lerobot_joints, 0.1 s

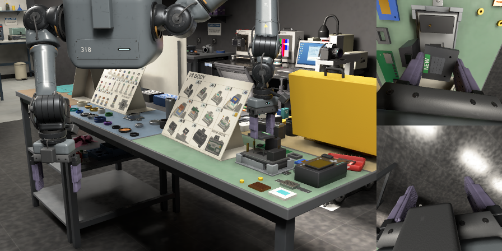R joints 25 -9 -30 83 15 -110 16, 511 -10 957, 0 0 -100, 0 -100 0, 94. L joints 10 130 -81 135 -17 -4 -44, 97 527 997, 0 0 -100, 62 -79 0, 57. Torso joints 683. Base. Camera 1501 492 1393, -96 -15 -26, -15 99 -2
{"right_j1.pos": 25.0, "right_j2.pos": -9.0, "right_j3.pos": -29.9, "right_j4.pos": 83.2, "right_j5.pos": 15.2, "right_j6.pos": -109.8, "right_j7.pos": 16.5, "right_grip.pos": 100, "left_j1.pos": 9.8, "left_j2.pos": 129.6, "left_j3.pos": -80.5, "left_j4.pos": 134.6, "left_j5.pos": -16.8, "left_j6.pos": -3.5, "left_j7.pos": -44.5, "left_grip.pos": 60, "t1.pos": 682.8, "forward.pos": 0.0, "left.pos": 0.0, "turn_left.pos": 0.0}

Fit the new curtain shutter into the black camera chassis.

{"right_j1.pos": 25.0, "right_j2.pos": -8.9, "right_j3.pos": -30.0, "right_j4.pos": 83.2, "right_j5.pos": 15.2, "right_j6.pos": -109.8, "right_j7.pos": 16.5, "right_grip.pos": 100, "left_j1.pos": 10.3, "left_j2.pos": 127.6, "left_j3.pos": -82.3, "left_j4.pos": 133.0, "left_j5.pos": -16.2, "left_j6.pos": -4.3, "left_j7.pos": -38.7, "left_grip.pos": 50, "t1.pos": 682.8, "forward.pos": -0.1, "left.pos": 0.0, "turn_left.pos": 0.0}
